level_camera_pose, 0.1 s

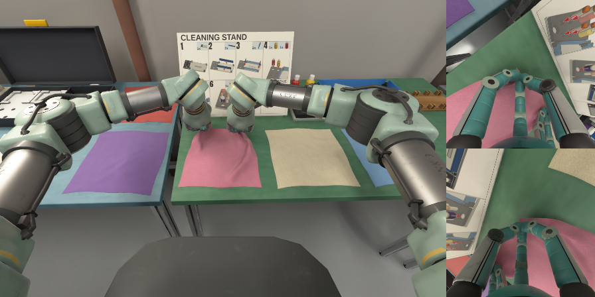R 56 497 542, 0 91 43, -2 43 -90, 0, tips 0 -4 148, 7 3 145, -4 5 147. L -78 489 538, 2 91 42, 3 -42 91, 0, tips 0 6 148, 12 -2 148, -4 -3 147. Base. Head 0 48. Camera 533, 0 75 66, 100 0 0
R514624385500591543498543410000t500500500i500500500m500500500 L481622385502591542503458591000t500500500i500500500m500500500 B500500500 E500500

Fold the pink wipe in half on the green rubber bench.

R514622384501591542498542409016t500520487i482491487m520486484 L481622385502591542503458591017t500481488i474510484m522514483
